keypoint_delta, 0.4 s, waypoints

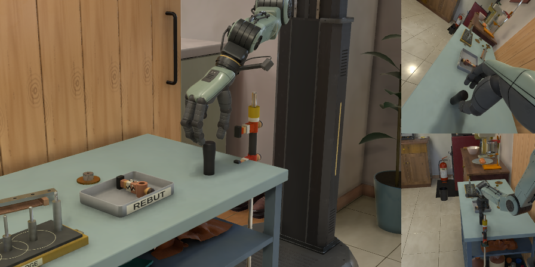R 24 381 1316, 0 100 0, -80 0 -60, 48, tips 19 23 149, 31 89 150, 8 90 150, -14 48 80. Camera 482, 0 28 96, 100 -1 0

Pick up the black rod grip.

R500546501489500491512499508t500506500i500491500m500492500r500500500
